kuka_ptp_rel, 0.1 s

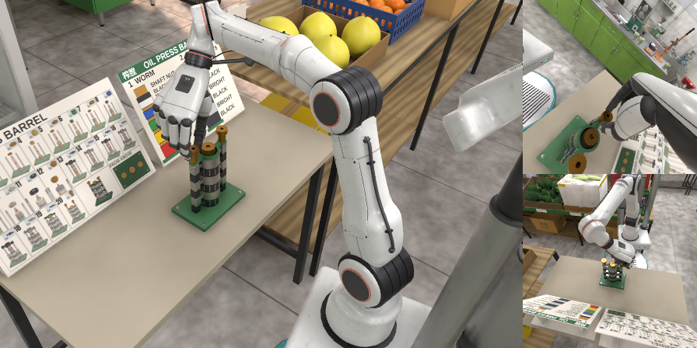R joints 26 20 78 -10 123 -159, 549 -115 236, -1 0 -100, -1 100 0, 12, tips 21 41 177, 22 88 179, 9 62 105, -14 57 94, -31 55 85. Torso joints 406. Base. Camera 73 635 959, 27 -69 -67, -91 -41 6

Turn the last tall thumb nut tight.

PTP_REL {A1 0.88, A2 -2.74, A3 3.64, A4 4.91, A5 -6.75, A6 8.14}
GRIP(0.0)
SET_thumb({thumb_x 0.8, thumb_y 10.4, thumb_z -3.0})
SET_index({index_x 2.0, index_y -8.9, index_z -3.1})
SET_middle({middle_x 0.0, middle_y 0.0, middle_z -2.0})
SET_ring({ring_x 0.0, ring_y 0.0, ring_z -1.0})
SET_little({little_x 0.0, little_y 0.0, little_z -1.0})
